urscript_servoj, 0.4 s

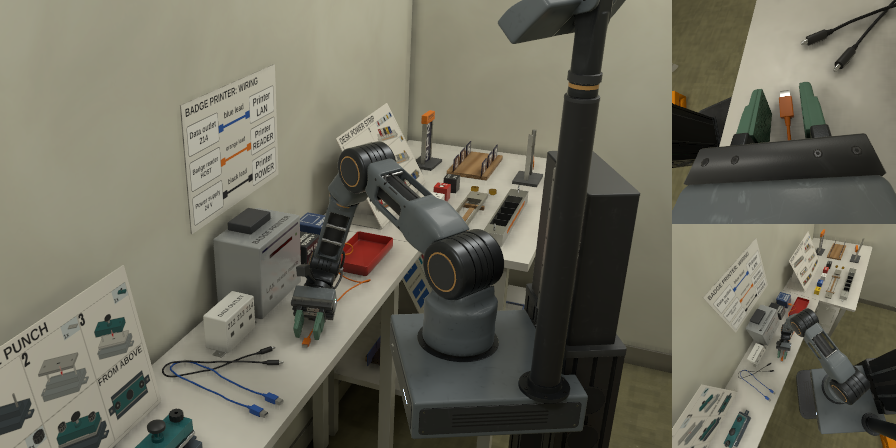R joints 58 64 94 43 81 17, 350 -223 30, 26 87 -42, 96 -28 0, 34. Torso joints 537. Base. Camera 390 1293 978, -6 -91 -41, -100 7 0
servoj([1.0130, 1.1134, 1.6425, 0.7585, 1.4091, 0.2919])
rq_move(163)
set_torso([0.537])
set_base([0.000, 0.000, 0.0000])

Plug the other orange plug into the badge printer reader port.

servoj([1.0085, 1.1168, 1.6412, 0.7512, 1.4030, 0.2949])
set_base([0.000, 0.000, -0.0002])
